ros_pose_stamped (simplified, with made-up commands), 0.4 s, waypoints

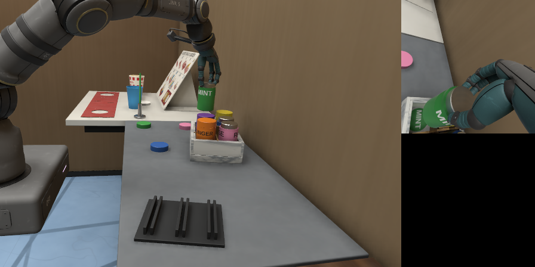R 562 238 191, 0 0 -100, 75 66 0, 38, tips 13 13 105, 18 63 106, 3 63 105. Base. Camera 333 -606 293, 24 93 -29, 97 -23 7
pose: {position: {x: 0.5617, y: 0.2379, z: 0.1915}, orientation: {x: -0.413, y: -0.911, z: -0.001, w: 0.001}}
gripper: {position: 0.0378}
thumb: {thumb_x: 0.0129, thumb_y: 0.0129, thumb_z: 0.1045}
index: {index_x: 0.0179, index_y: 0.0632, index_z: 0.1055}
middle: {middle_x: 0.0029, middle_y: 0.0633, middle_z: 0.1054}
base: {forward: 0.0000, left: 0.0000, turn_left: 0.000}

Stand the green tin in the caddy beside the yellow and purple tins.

pose: {position: {x: 0.5604, y: 0.2384, z: 0.1251}, orientation: {x: -0.413, y: -0.911, z: -0.001, w: 0.003}}
gripper: {position: 0.0233}
thumb: {thumb_x: 0.0138, thumb_y: 0.0314, thumb_z: 0.1016}
index: {index_x: 0.0172, index_y: 0.0527, index_z: 0.1036}
middle: {middle_x: 0.0035, middle_y: 0.0569, middle_z: 0.1036}
base: {forward: 0.0000, left: -0.0002, turn_left: 0.000}
